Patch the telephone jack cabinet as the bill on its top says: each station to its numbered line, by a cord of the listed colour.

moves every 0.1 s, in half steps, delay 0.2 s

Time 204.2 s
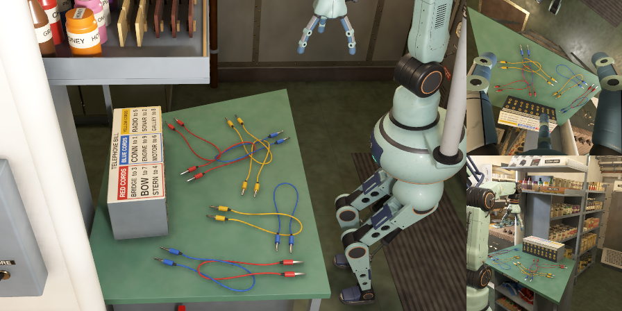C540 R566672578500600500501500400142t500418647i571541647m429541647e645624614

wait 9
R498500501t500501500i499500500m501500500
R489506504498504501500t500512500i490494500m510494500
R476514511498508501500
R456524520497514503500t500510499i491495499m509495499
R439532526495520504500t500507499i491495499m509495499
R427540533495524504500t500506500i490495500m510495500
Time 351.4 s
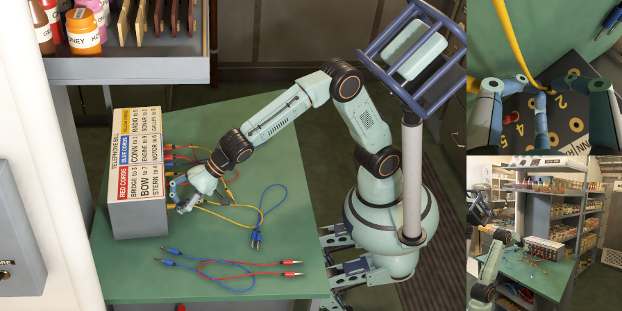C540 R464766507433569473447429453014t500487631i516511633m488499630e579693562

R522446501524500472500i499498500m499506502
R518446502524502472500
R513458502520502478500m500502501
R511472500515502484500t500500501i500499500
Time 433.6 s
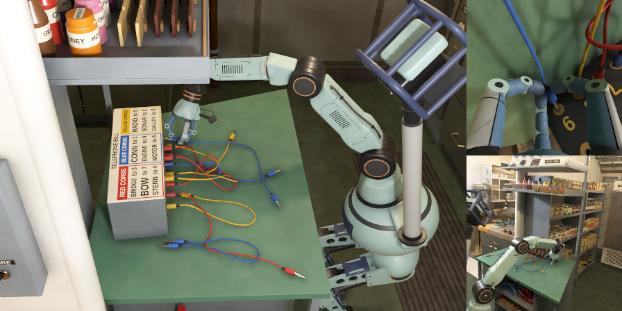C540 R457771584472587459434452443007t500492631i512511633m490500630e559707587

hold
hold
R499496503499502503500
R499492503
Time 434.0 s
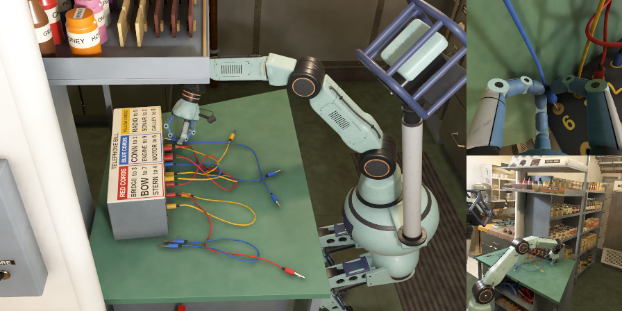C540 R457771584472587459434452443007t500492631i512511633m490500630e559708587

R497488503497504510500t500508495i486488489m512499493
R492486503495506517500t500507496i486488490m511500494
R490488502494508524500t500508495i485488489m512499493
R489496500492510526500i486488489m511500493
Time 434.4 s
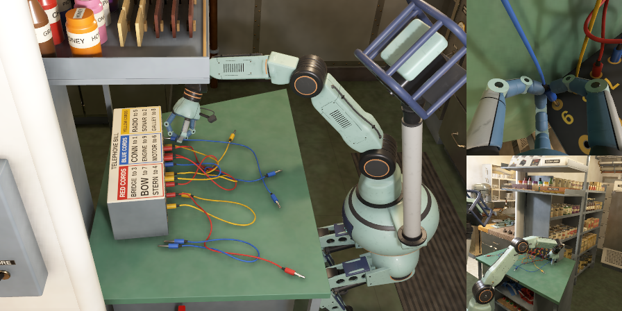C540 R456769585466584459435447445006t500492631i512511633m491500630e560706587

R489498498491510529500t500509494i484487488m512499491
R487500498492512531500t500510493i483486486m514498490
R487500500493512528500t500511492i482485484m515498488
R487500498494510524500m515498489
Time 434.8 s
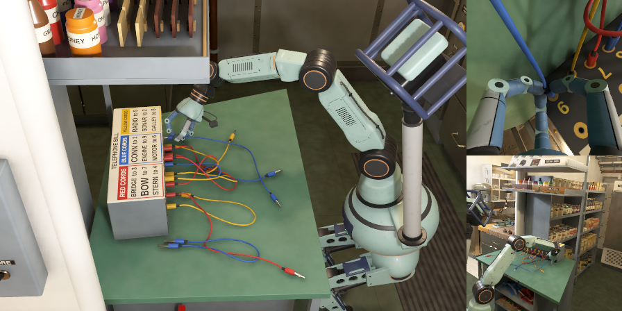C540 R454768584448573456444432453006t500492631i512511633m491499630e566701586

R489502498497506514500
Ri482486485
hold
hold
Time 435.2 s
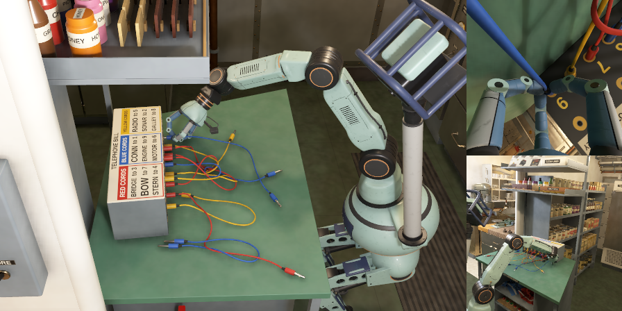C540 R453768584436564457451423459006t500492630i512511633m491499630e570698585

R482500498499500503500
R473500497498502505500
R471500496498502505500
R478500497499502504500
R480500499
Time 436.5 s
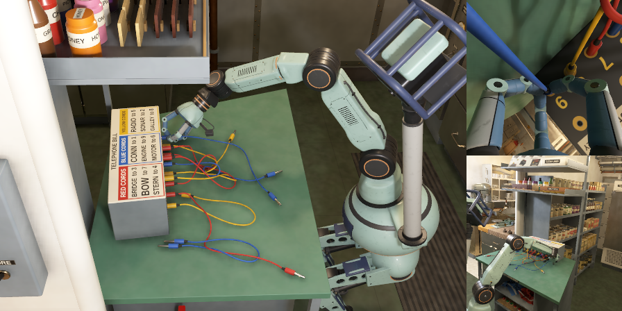C540 R448767584431559458455420461006t500492630i512510633m491498629e569699585

hold
R490500495499502504500
R488500496498502507500
hold
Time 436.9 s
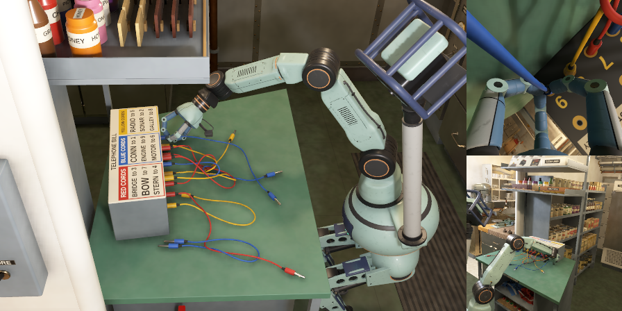C540 R448767584430558458456419462006t500492630i512510633m491498629e568699585

hold
hold
hold
R498500494t500509495i486489489m511497492
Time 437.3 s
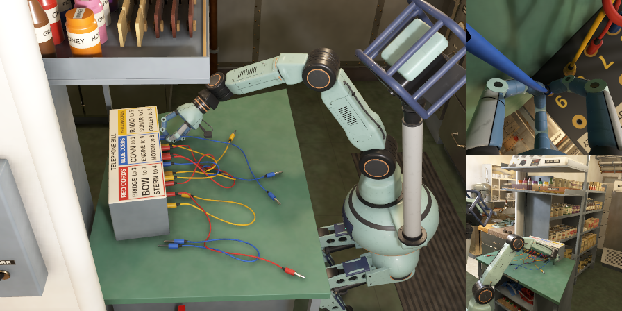C540 R447767584428556458458418463006t500492630i512510633m491498629e568699585

R501500496t500503499i495496497m504499498
R502500495t500499500i501500500m499501500
R503500497t500496500i503501500m497502500
R509500497t500495500i503501500m497503500
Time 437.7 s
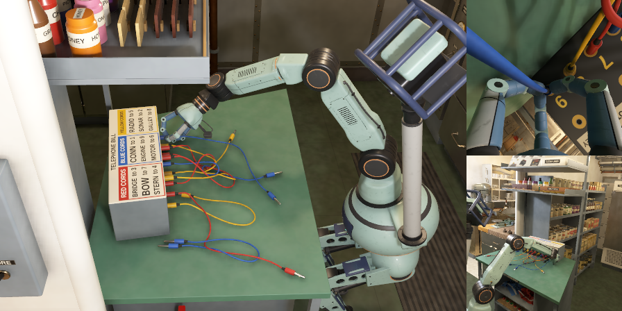C540 R447767584428556458458417463006t500492630i511511633m491498630e569699585

R517498500m498502500
R522492503504500499500i500500499
R526486501507500495500i499499500
R526474501516500486500t500498501i500498500m498505501
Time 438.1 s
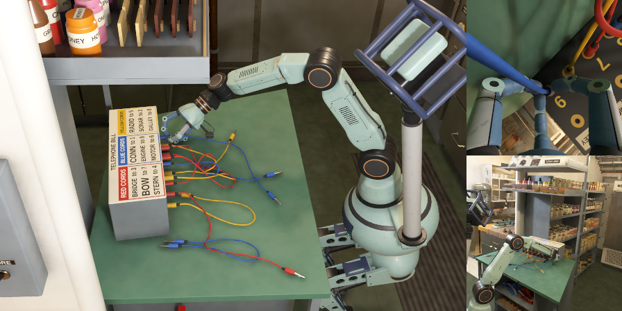C540 R449767584428556458458417463014t500487630i514512633m487500630e570698585

R524466502524502479500t500497502i500497500m498506502
R522460501530502476500m499506502
R520460501531504474500i500498500m499504502
R520460503530506472500t500499501
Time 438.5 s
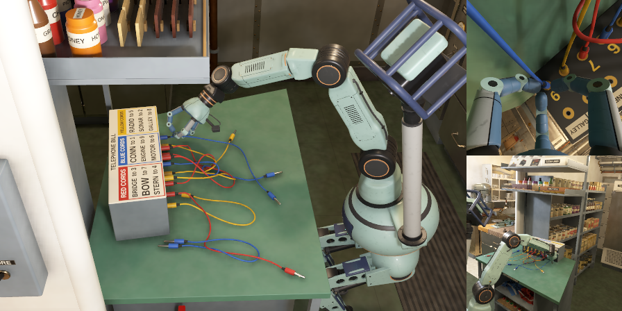C540 R454762584433566465451426454015t500485631i514510633m486504631e576694582

R518462504528508473500
R516470503523508477500m500501500
R511478502519506482500
R505488502
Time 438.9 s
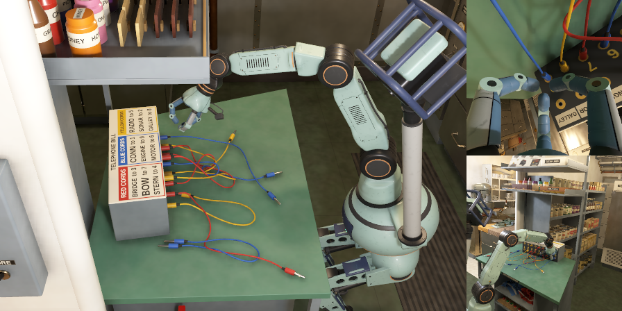C540 R459754585447583485436449442017t500484633i514509633m485508633e578692579

R503498501503502497500
hold
hold
R511502490499490498500t500495500i505503500m495503500
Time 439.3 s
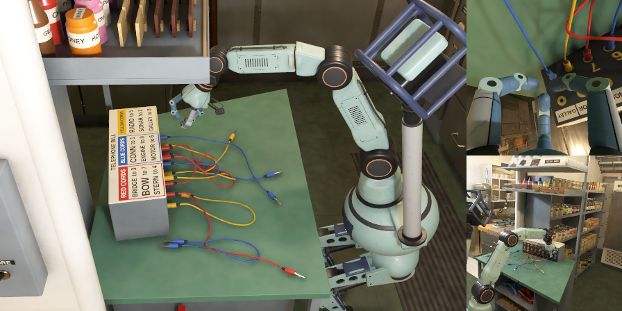C540 R461751586453588494431459440017t500483633i514508633m486508632e577693578

R526504478501480497500
R548506462502464495500
R565510445503448490500t500498500
R574512435504436488500
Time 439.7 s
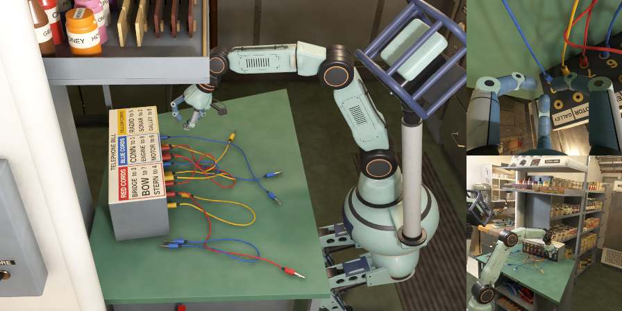C540 R464752584455589491435461435025t500480633i517510633m482510632e579692578

R579514431504428488500
R580514428507428489500
R580512428509428490500
R582512428509426490500
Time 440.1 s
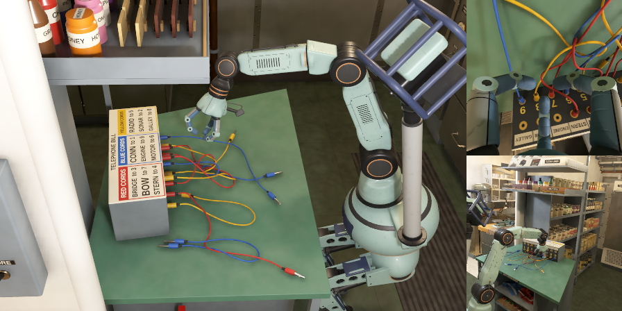C540 R480754570469592477468467411029t500478633i519511633m481511632e586688576

R581514430510428492500
R584514427511428494500
R584514427513428495500
R582512428514428497500
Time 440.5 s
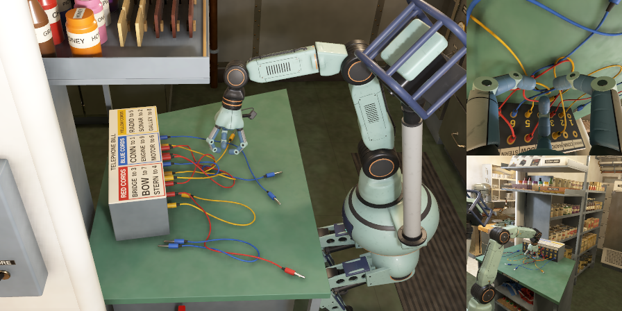C540 R499757555488596473518475405029t500478633i519511633m481511632e593685574

R582512428512428498500
R580512433510434498500
R571512438509442501500
R555508452505458502500
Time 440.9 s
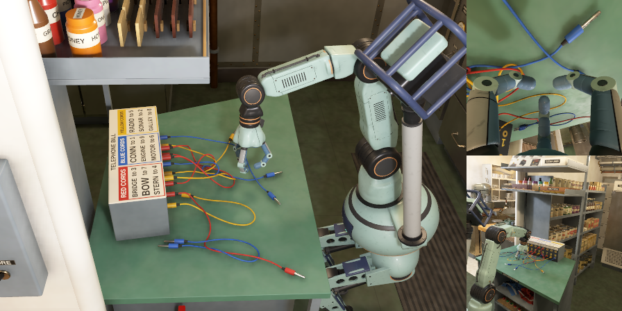C540 R518760539503598481565484426029t500478633i519511633m481511632e599683574

R534504471503476501500
R517504488502488499500
hold
hold
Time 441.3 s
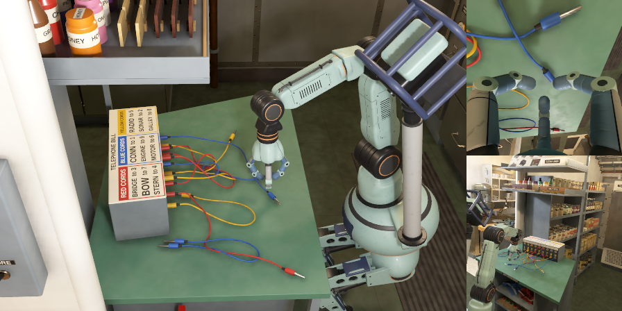C540 R531762529507599488586488451029t500478633i519511633m481511632e603682575

hold
R500498494498498501500
R502498487498496501500
R502500482500496500500
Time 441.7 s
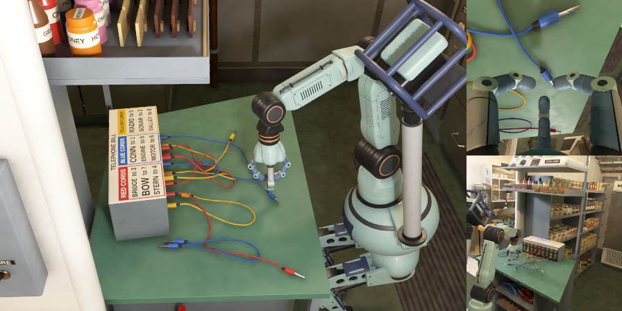C540 R531762529507599489587488452029t500478633i519511633m481511632e603682575

R501500485499496498500
R501500491
hold
hold
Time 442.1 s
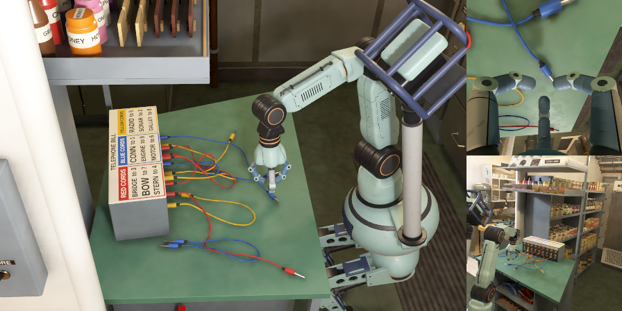C540 R532762525508599488589488455029t500478633i519511633m481511632e602683574

hold
R499510503
R498524505501498502500
R496540506
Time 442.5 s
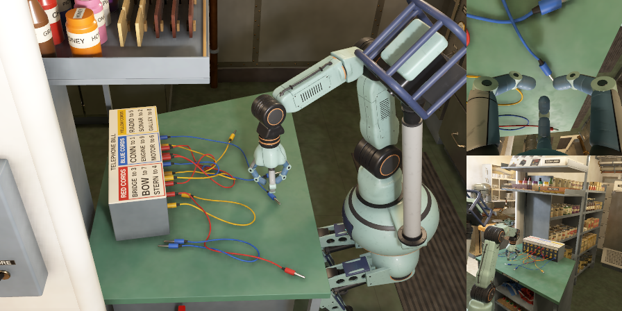C540 R532762525508599488589487455029t500478633i519511633m481511632e602683574

R496548506
R497544503500498500500
R499534503
R501520502
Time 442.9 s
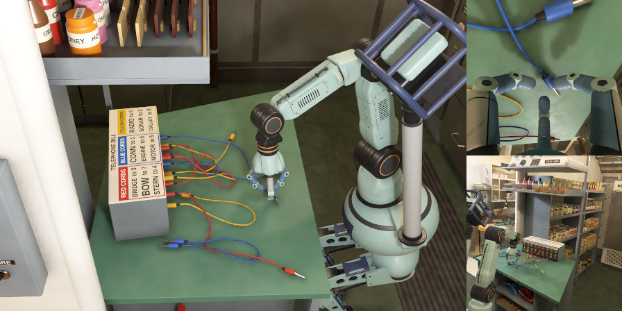C540 R531771526508599488589488456029t500478633i519511633m481511632e600683574

R500510500
R500504500
hold
hold
Rt500505501i495497500m504498500
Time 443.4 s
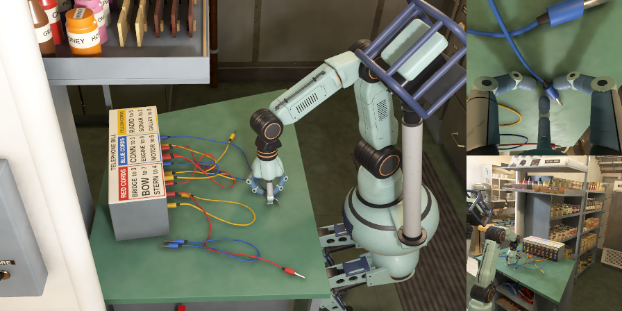C540 R531775526507599488589488457028t500479632i519511633m481511632e599684573

R502504499
Rm504498500
Rt500503501i495497500m504498500
Ri499500500m502499500
Rt500503501m500500499
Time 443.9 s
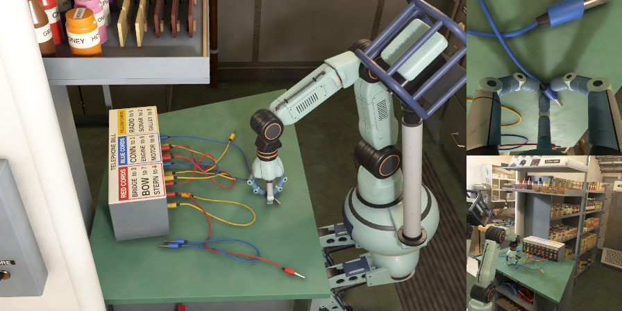C540 R531775527507599488589488457019t500484632i515509633m484509633e599684573

Rt500501499i495497497m504498497
Rt500505496i488493492m511494493
Rt500509493i483490487m517491488
Rt500510493i482489486m518491487
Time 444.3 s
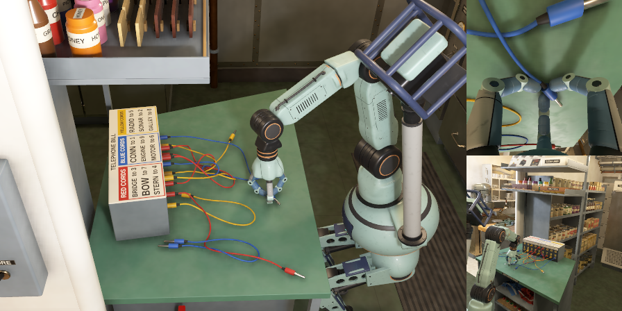C540 R531775526507599488589488457016t500486631i514508633m485508632e599684573

Rt500509494
Rt500508496i482488487m515497491
Rt500508496
hold
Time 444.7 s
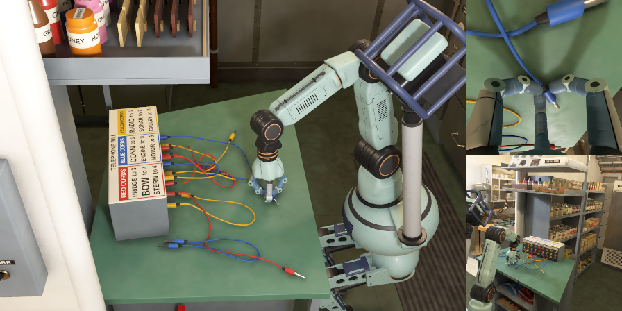C540 R531776526508599488589488457008t500490629i512509631m490499628e599684573

Rt500509495i482487486m515499491
hold
hold
hold
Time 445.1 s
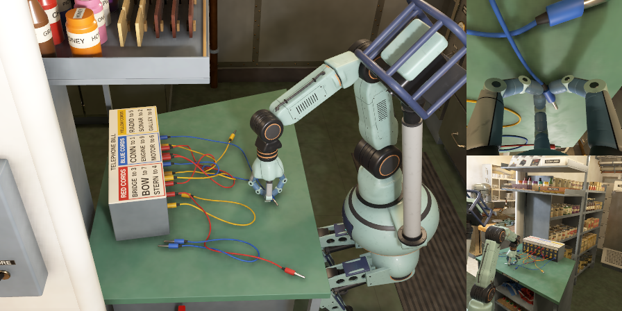C540 R531776526508599488589488457007t500490630i511510632m490498629e599684573

R496486501500502500500t500509494i482485485m516499490
R491468505500508500500
R476446517500524500500
R461432529500540500500
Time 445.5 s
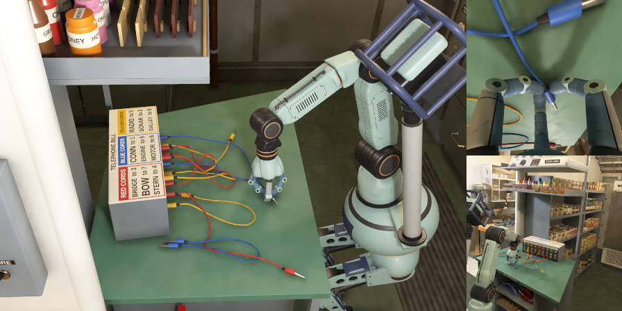C540 R530773527507599488589488456007t500491630i511510633m490498629e599684573

R447426541500554500500
R434426547500566500500
R431428550500572500500
R429430551500572500500
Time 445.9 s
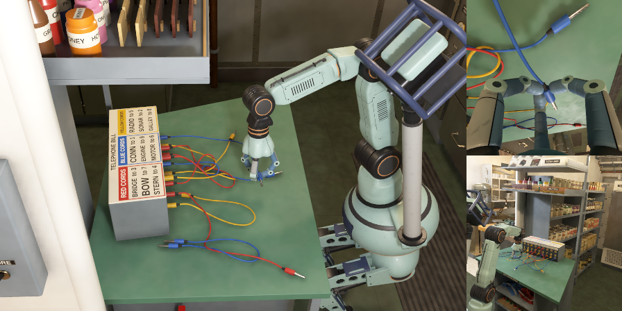C540 R521758534503599486569488428007t500491630i510510633m490498629e600683574

R428436554499572496500
R427452556495572493500
R424474559487574492500
R421494565477576489500
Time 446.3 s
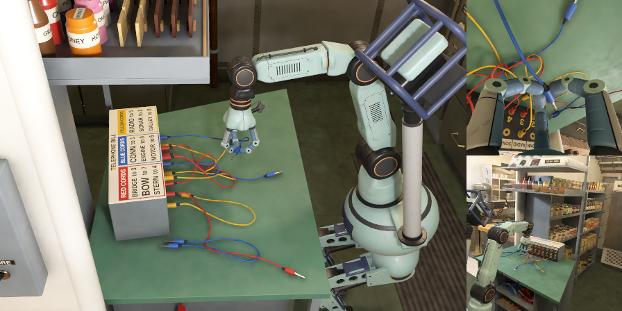C540 R505744545497599485521486403007t500491630i510510633m490498630e594685572

R420506567471576491500
R418514568468576494500
R422520560470572500500
R426528548474564503500
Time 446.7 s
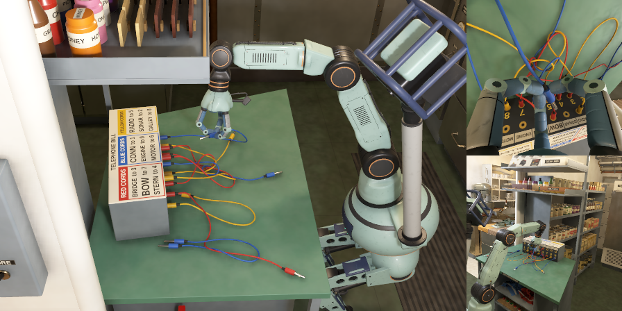C540 R487742559492595470464469412007t500491630i510510633m490498630e580691574

R437540525480546503500
R446550504491528503500
R452544490497512503500
R457530486
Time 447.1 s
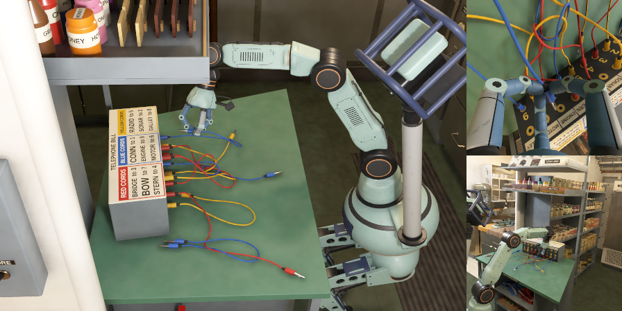C540 R471749567477589460433456440007t500491630i510510633m490498630e573695579

R469516490
R479508495
hold
R497500499
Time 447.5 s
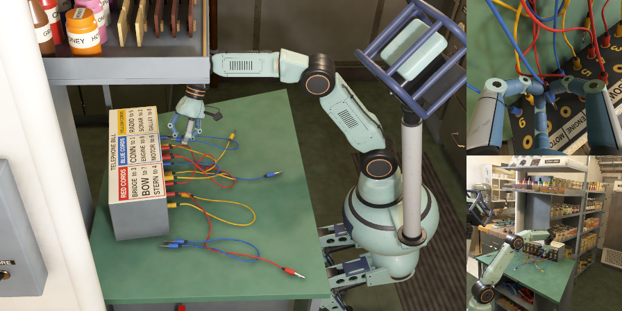C540 R463755564475588460432455443007t500491630i510510633m490498630e566700579

hold
hold
R501494496500492500500
R498488490500484500500
R493492492500486500500
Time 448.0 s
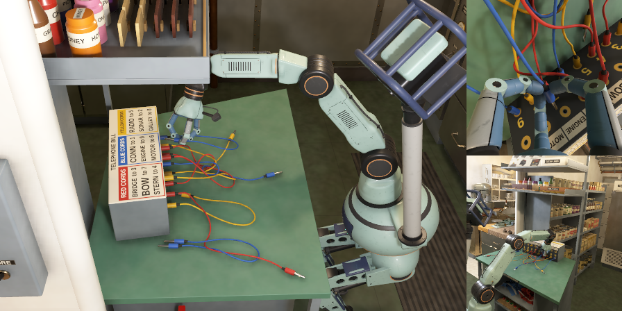C540 R462755564475588460432455443007t500491630i510510633m490498630e565701579

R488498496
R486498497
R486498497
R489498498
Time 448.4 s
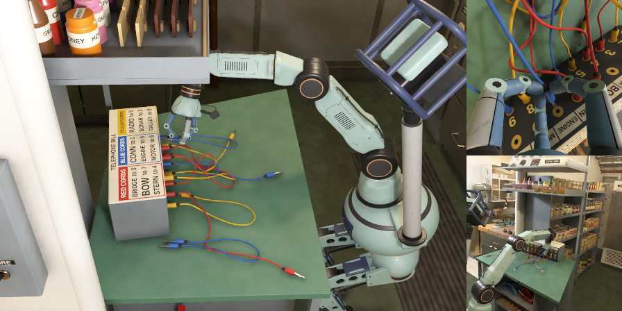C540 R461754563478588458437455437007t500491630i510510633m490498630e561704580

R491498499
R494498500
hold
hold
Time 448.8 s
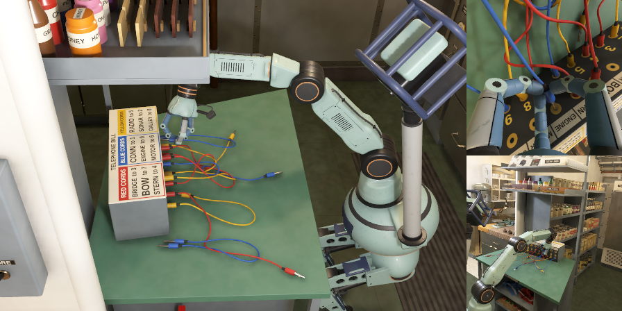C540 R459753562479588458437455437007t500491630i510510633m490498630e558707580

hold
R499498503
R497494503499502503500
R497490503495504510500
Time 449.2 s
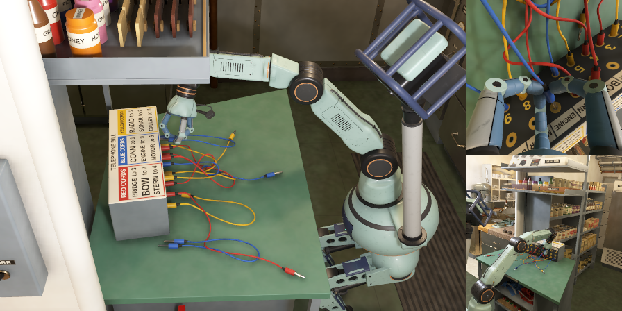C540 R458753562478588458437455437007t500491630i510510633m490498630e558707580

R496490501493506517500
R494492500492510524500
R491496499491512529500
R492498501489512529500t500510494i481485484m515499490
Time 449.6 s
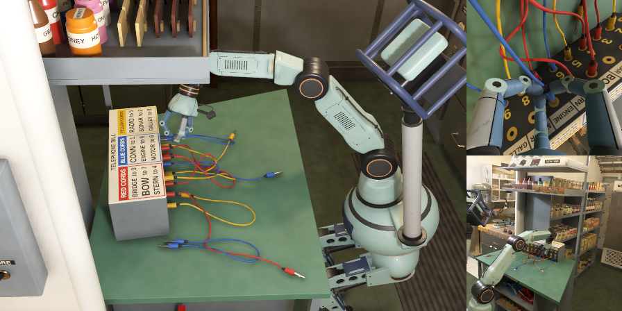C540 R457751562469584456439447441006t500491630i510510633m491497629e561704580

R489500500489512529500
R489500500491510527500
R489500500492510524500i481485483m516499490
R492500501495506515500m516499489
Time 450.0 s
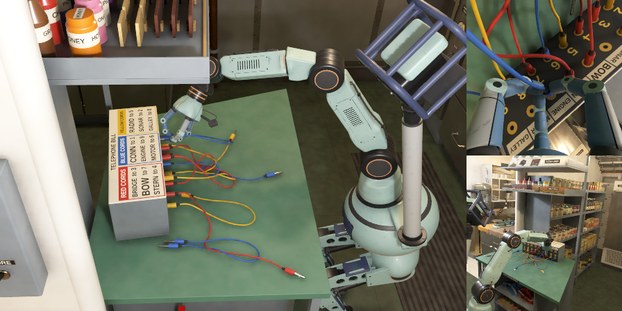C540 R454751562448571453448430451006t500491630i510510634m491497629e572696579

hold
R494498500501500502500
R496498499
hold
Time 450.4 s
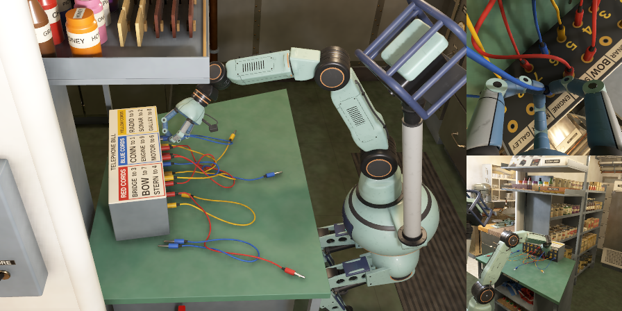C540 R453751562440565452453424455006t500491630i510510634m491497630e575694579

hold
R490498497498502501500
R482500496499502503500
R477500496499500504500
R477500496499500504500
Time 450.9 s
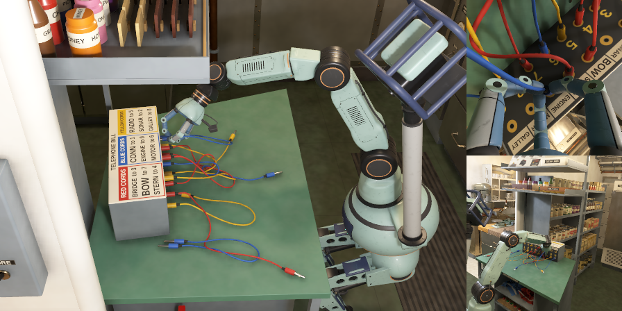C540 R453751562440564453453424456006t500491630i510510634m491497629e575694579

hold
hold
R496500499t500511494m515498490
R500500500t500507497i486489488m511501494
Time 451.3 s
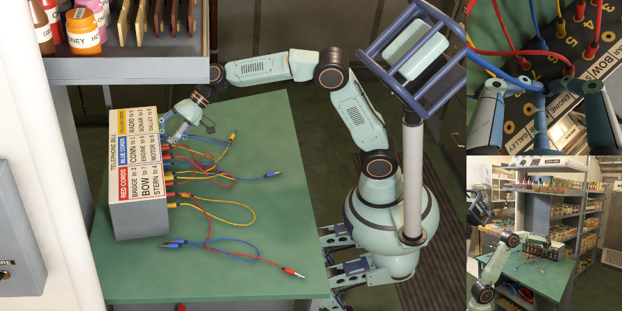C540 R451751561438563453455422456006t500490630i510510634m491496629e574694579

R502500499t500499500i496494495m502505499
R503498501t500493502i503499498m495509502
R509500501t500493502i504499498m494510503
R516498503t500495502i504498498m494511503
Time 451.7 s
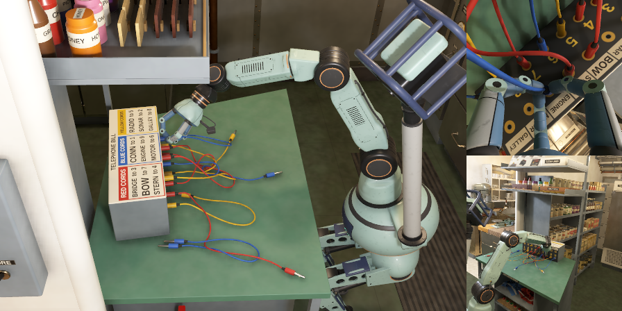C540 R451751562437562453455422456007t500490630i510510634m490497630e575694579

R522492503501500497500i503498499m497510502
R522486501505502496500i501499500m499507501
R520476501516502492500m501503500
R520468501525502487500m502499500
